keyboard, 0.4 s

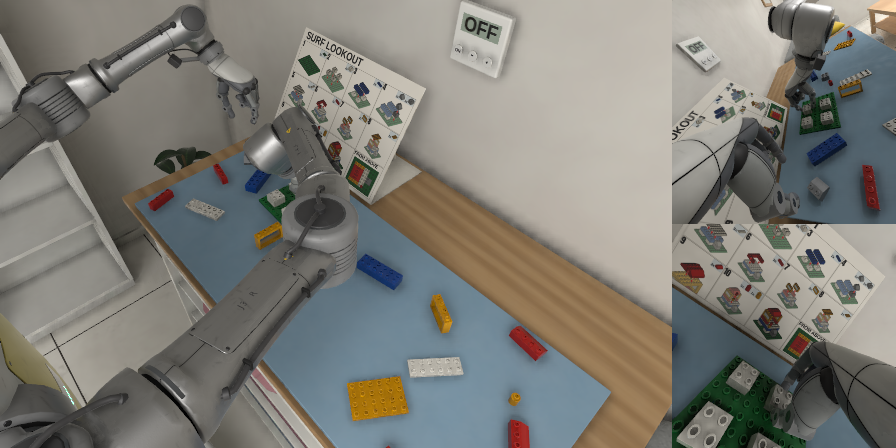R -55 745 790, 0 100 0, 79 0 61, 14, tips 15 30 133, 17 72 135, 7 49 68, -11 47 60. L -235 639 975, 0 100 0, -94 0 34, 28, tips 14 -20 134, 16 -82 135, 7 -47 80, -11 -44 71. Base. Camera 1585, 0 73 69, 100 0 0

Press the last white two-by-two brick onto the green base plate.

R> r5 z2 thumb 0 -11 1 index -1 12 2 L> w1
